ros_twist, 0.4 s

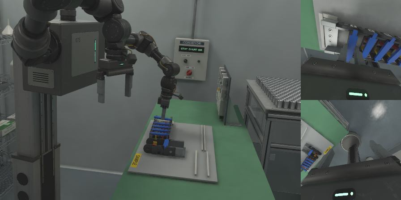R 391 -260 408, 0 0 -100, -33 -94 0, 110. L 307 601 78, -9 -2 -100, 22 -98 0, 21. Base. Camera 839 -1237 687, -31 92 -26, 94 33 6

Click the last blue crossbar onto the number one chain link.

right_twist: {linear: {x: 0.000, y: 0.000, z: 0.000}, angular: {x: 0.00, y: 0.00, z: 0.00}}
right_gripper: {position: 0.110}
left_twist: {linear: {x: 0.007, y: -0.001, z: -0.021}, angular: {x: 0.00, y: 0.00, z: 0.00}}
left_gripper: {position: 0.000}
cmd_vel: {linear: {x: 0.000, y: 0.000}, angular: {z: 0.000}}
